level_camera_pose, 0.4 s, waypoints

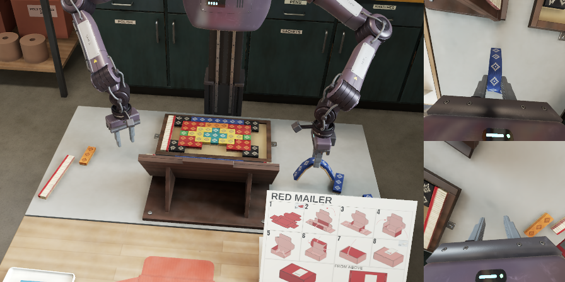R -288 1151 1339, 0 100 0, -85 0 -53, 41. L 374 1091 1186, 0 100 0, 5 0 100, 29. Base. Camera 1204, 2 65 76, 100 -2 0
R428788585500600500415500447041 L593773547500600500505500600029 B500500500

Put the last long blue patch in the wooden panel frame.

R408788582500600499401500487041 L592773571500600500503500600024
